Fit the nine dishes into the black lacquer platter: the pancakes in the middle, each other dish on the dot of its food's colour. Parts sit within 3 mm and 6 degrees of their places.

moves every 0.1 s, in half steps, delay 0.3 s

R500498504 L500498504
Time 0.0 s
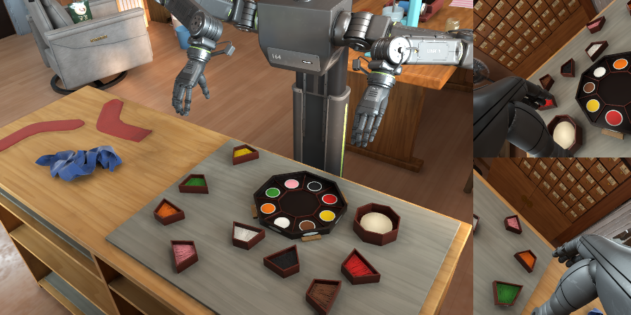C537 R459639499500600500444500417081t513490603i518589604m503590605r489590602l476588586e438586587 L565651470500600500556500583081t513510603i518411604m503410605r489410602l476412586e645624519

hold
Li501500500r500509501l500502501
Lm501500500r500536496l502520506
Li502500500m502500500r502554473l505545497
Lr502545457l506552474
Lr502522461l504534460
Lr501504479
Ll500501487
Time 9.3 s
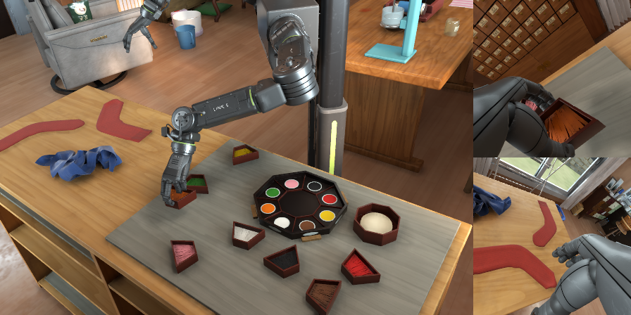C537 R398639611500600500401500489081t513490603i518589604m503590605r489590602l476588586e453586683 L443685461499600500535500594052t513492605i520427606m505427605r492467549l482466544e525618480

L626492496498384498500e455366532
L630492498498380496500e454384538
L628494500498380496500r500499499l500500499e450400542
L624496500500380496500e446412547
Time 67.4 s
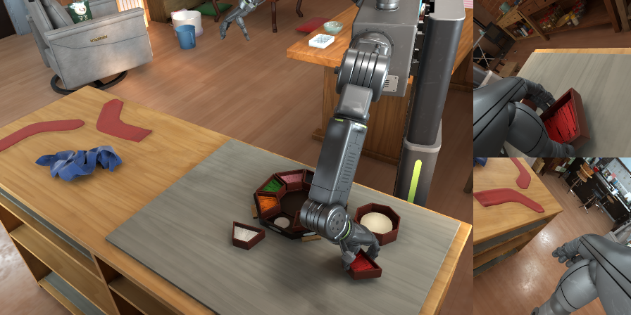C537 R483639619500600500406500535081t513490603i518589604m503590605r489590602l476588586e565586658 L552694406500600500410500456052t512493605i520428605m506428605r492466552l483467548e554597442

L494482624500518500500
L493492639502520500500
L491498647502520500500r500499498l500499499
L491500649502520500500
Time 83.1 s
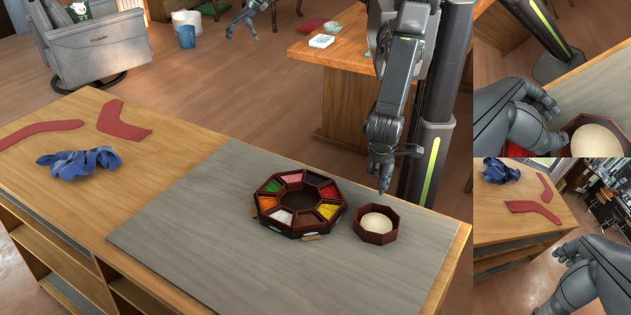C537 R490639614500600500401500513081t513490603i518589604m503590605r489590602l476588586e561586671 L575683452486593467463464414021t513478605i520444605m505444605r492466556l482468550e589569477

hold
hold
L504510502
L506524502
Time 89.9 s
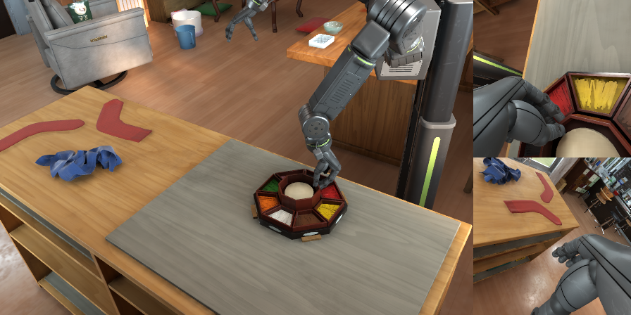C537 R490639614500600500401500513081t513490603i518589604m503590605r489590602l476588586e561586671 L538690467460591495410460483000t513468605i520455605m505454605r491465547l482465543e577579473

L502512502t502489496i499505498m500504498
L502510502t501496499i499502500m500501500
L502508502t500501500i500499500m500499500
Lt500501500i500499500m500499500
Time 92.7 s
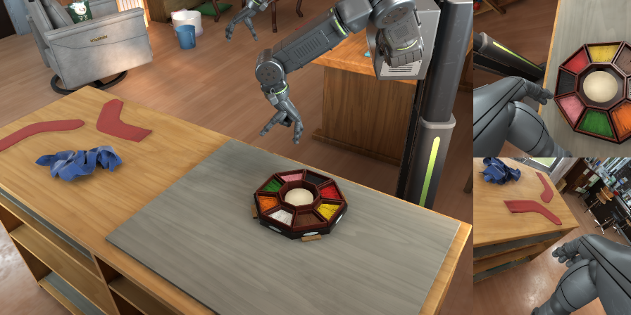C537 R490639614500600500401500513081t513490603i518589604m503590605r489590602l476588586e561586670 L513659484460591495410460483081t513510603i520411605m506410606r492466555l482467550e573573480

hold
hold
hold
hold
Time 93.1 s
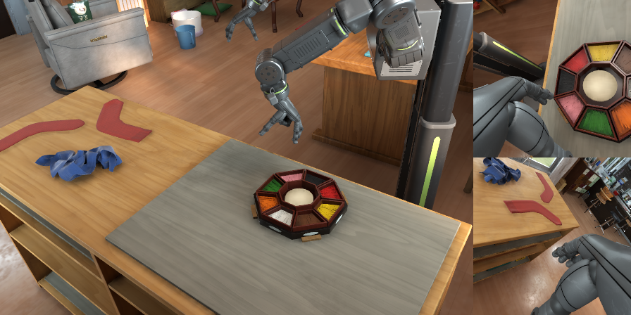C537 R490639614500600500401500513081t513490603i518589604m503590605r489590602l476588586e561586670 L513659484460591495410459483081t513510603i520412605m506410606r492466555l482467550e573573480

hold
hold
hold
hold
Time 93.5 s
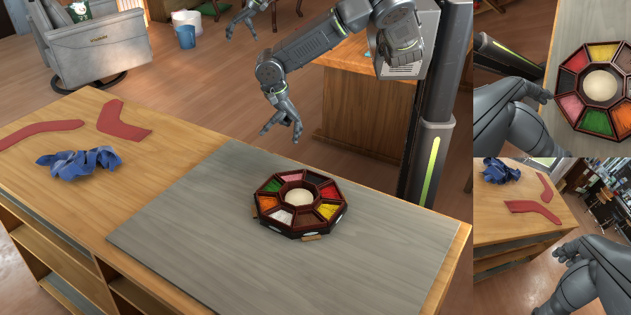C537 R490639614500600500401500513081t513490603i518589604m503590605r489590602l476588586e561586670 L513659484460591495410459483081t513510603i520412605m506410606r492466555l482467550e573573480

hold
hold
hold
hold
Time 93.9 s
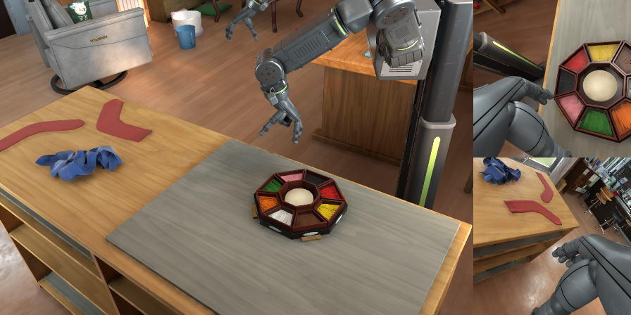C537 R490639614500600500401500513081t513490603i518589604m503590605r489590602l476588586e561586670 L513659484460591495410459483081t513510603i520412605m506410606r492466555l482467550e573573480

done
